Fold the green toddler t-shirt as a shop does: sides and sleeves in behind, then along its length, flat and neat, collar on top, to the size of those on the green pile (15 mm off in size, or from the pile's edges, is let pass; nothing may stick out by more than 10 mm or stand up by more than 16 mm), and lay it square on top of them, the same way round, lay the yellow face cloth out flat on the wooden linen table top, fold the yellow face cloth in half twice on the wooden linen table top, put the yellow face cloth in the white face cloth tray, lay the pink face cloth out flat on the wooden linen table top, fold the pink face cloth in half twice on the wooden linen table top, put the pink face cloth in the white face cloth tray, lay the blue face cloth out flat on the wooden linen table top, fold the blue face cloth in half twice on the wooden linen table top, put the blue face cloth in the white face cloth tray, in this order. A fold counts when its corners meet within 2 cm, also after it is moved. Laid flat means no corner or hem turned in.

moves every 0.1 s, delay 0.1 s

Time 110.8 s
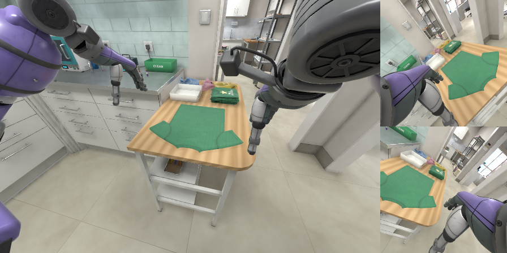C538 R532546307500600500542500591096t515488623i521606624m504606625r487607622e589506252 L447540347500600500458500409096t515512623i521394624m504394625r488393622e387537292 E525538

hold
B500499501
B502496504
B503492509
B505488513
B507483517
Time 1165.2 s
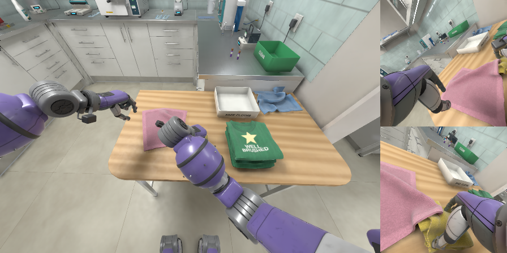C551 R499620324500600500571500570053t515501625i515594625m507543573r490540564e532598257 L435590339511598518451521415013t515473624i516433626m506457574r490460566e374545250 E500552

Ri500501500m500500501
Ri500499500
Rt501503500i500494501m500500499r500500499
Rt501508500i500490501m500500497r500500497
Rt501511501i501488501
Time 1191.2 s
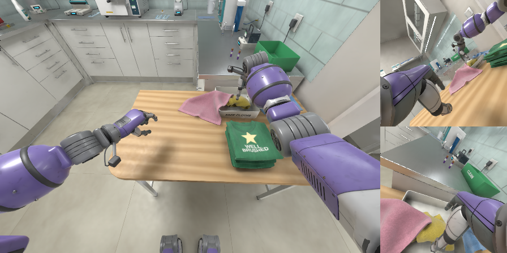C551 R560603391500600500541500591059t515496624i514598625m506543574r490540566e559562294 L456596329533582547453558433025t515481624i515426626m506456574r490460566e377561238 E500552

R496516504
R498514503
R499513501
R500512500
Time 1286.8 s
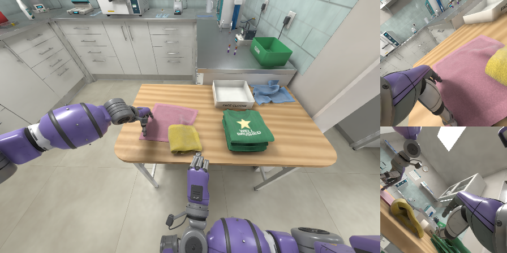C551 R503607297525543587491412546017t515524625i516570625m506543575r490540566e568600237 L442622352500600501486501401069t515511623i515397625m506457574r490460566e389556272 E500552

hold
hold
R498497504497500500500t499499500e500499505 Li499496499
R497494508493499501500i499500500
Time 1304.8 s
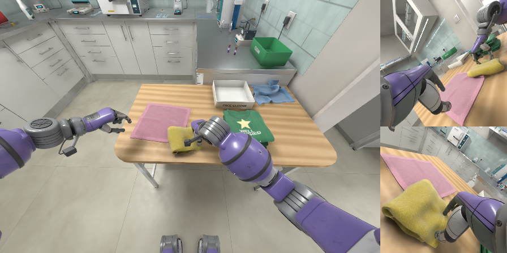C551 R502621330500600501475499597024t515520624i515575625m506543573r490541565e565593260 L426602334535587535439549439017t515476624i515431625m506457575r490460567e371544240 E500552

R500502499i501490499m500500497r500500497
R500502499t500503500i500497500m500500497r500500497
Rt499500500i499500500m500500499r500500499
Rt499495501i499504501m500500502r500500502
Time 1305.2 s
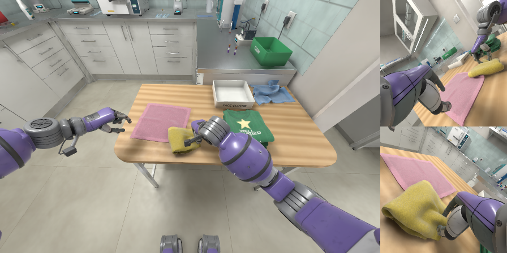C551 R502621330500600501475499597010t516530623i516566624m506543569r490540561e565593260 L426602334535587535439549439017t515476624i515431625m506457575r490460567e371544240 E500552

R500503500t499491501i499507501r500500505
Rt499491502i499507502m500500502
Rt500492501i499508501m500500502
Rt500494501i499507501m500500502
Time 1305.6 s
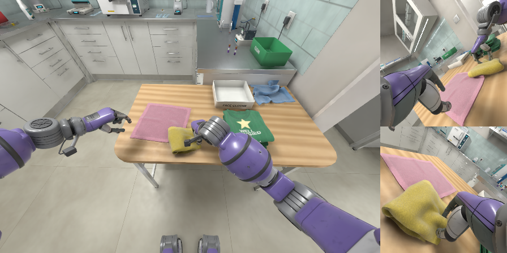C551 R502621330500600501475499597020t515522624i515570625m506543572r490540566e565593261 L426602334535587535438549439017t515476624i515431625m506457575r490460567e371544240 E500552

Rt500495501i499507501m500500502
Rt500499501i499504501
R501502499t500505499i500499500
Rt501510498i501493499m500501498r500500498
R500503500t501515497i501488498m500500497r500500497
Rt501514497i501486497m500500497
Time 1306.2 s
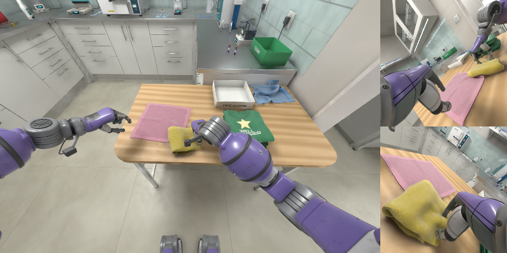C551 R502620330500600501475499597019t515523624i515572625m506543573r490540565e565593260 L426602334535587535439549439017t515476624i515431625m506457575r490460567e371544240 E500552

Rt501510498i502489498m500500497r500500497
Rt501508498i502491498m500500497r500500497
Rm500500497
R500503500t500507498i500492498m500500497r500500497
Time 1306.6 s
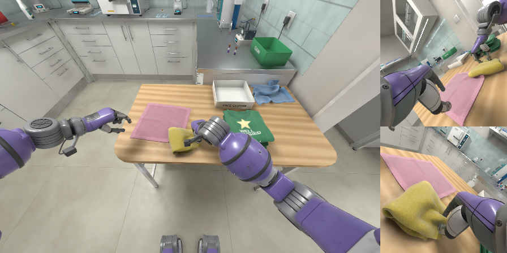C551 R502621330500600501475499597003t516534622i517561623m507543568r491540561e565593260 L426602334535587535438549439017t515476624i515431625m506457575r490460567e371544240 E500552

Rt500507498m500500497
Ri501492498m500500497r500501497
R501502499t500508498
Ri501492498m500501498
R501503499t500508498r499501499
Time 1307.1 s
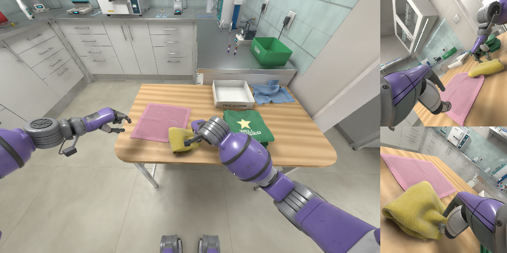C551 R502621330500600501475499597002t516535622i516561624m507543564r490541557e565593260 L426602334535587535438549439017t515476624i515431625m506457575r490460567e371544240 E500552

Rt500508498i501491498m500501499
Rt500509498m500501499r499501499
Rr500501499
Ri501490497
Rt501510497i502490497
hold
hold
Rt500510497
hold
hold
Ri501489497
R500502500
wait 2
R499497500
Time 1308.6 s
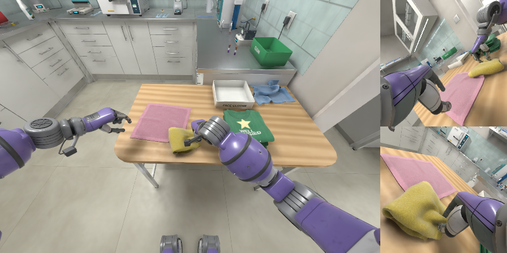C551 R502621330500600501475499597002t516535623i516560624m507545562r490543556e565593260 L426602334535587535439549439017t515476624i515431625m506457575r490460567e371544240 E500552

R498493500
R496488500t501511497
R494484500i502489497
R492481500t500511497
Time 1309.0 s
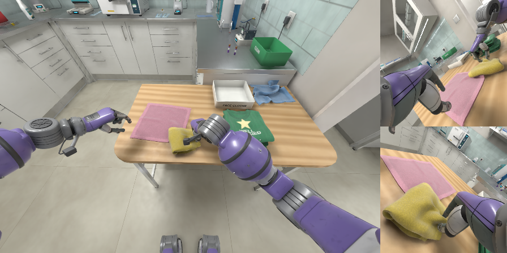C551 R501618330500600501475499597001t516536623i516560624m507545562r490543556e564593262 L426602334535587535439549439017t515476624i515431625m506457575r490460567e371544240 E500552

R490481499t500511496i502488496
R489482498t500512496i502488496
R489483498
R490485498
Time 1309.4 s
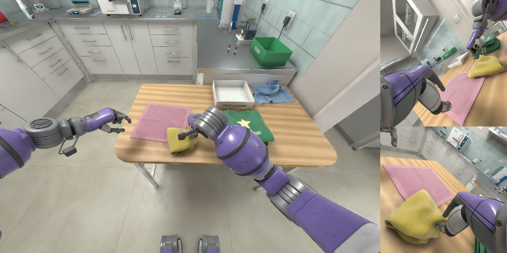C551 R497611329500600501475499597001t516536624i516559625m507545562r490543556e560592265 L426602334535587535438549439017t515476624i515431625m506457575r490460567e371544240 E500552

R492489498
R494494499
hold
hold
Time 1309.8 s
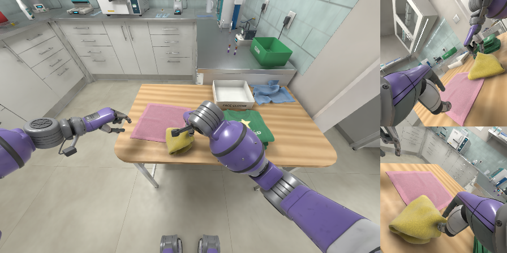C551 R494606328500600501475499597001t516536624i516559625m507545562r490543556e557591268 L426602334535587535438549439017t515476624i515431625m506457575r490460567e371544240 E500552

hold
hold
hold
R497495500
R494490500
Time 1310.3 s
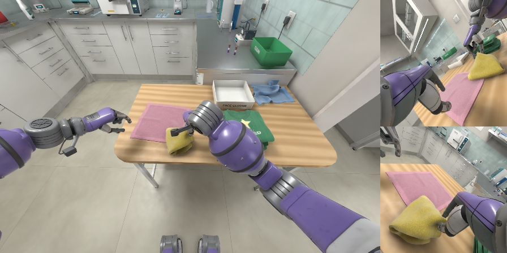C551 R494606329500600501475499597001t516536624i516559625m507545562r490543556e557591268 L426602334535587535438549439017t515476624i515431625m506457575r490460567e371544240 E500552

R491486500
R491484501
R491481501e495489517
R491478501e499483522
